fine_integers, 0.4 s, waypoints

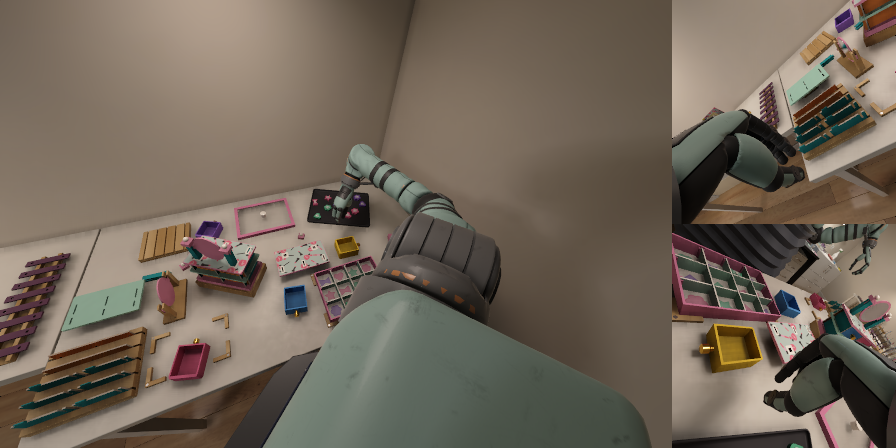R 297 -539 82, 0 1 -100, 10 100 1, 6, tips 13 26 105, 13 52 105, 5 37 62. L 423 238 196, 0 0 -100, -93 38 0, 14, tips 13 -26 105, 17 -52 106, 3 -52 106. Base. Head -59 46. Camera 65 -70 637, 31 -59 -75, -85 -52 5
29682,-53931,8244,1540,31358,214,613,1270,2599,10469,1309,5237,10547,511,3708,6224,42286,23793,19563,-17498,26042,-10,1359,1290,-2604,10486,1736,-5220,10597,343,-5225,10558,0,0,0,-10242,8103

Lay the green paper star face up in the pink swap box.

34150,-59608,6981,5736,30853,40,598,1285,2586,10470,1294,5232,10552,505,3708,6164,42298,23809,19530,-17506,26047,-12,1407,1289,-2585,10486,1739,-5288,10599,345,-5230,10556,-3,2,-2,-10228,8102
